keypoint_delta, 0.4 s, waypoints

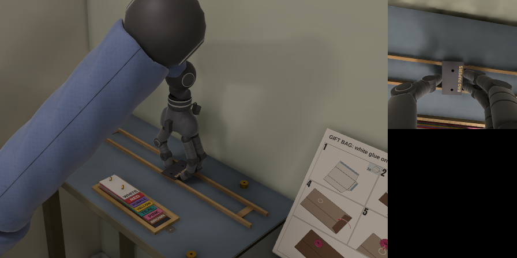R -11 747 1143, 1 100 0, 77 -1 -64, 46, tips 0 -35 177, 15 33 178, -15 34 178. Base. Camera 775, 2 48 87, 100 -4 0

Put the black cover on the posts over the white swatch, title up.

R494469496505499499494499500t500502500i500499500m500499500 B500500500
